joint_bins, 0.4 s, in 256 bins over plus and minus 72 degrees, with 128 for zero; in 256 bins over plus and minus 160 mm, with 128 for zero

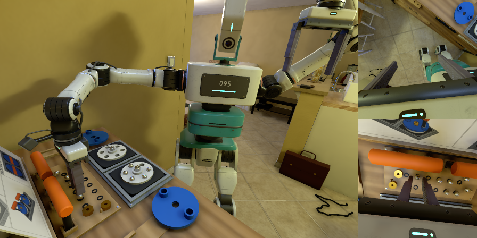R joints 102 70 -112 83 -84 80 -128, 467 -483 859, 0 0 -100, -65 -76 0, 28. L joints 157 44 -105 97 143 -116 59, 294 220 1249, 0 0 -100, 0 -100 0, 128. Torso joints 323. Base. Camera 866 -182 1272, -93 0 -37, -3 100 7

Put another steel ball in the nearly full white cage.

122 127 127 127 127 121 128 56 128 128 128 128 128 128 128 255 128 128 128 128
